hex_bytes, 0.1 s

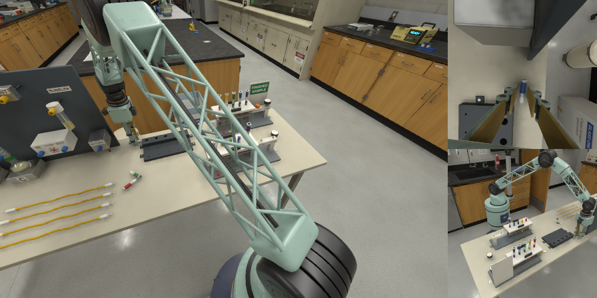R -511 657 722, -5 100 -1, -25 0 97, 30. Base. Camera 682, 0 71 70, 100 0 0

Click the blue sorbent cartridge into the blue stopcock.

800800800800800800FF4800800800
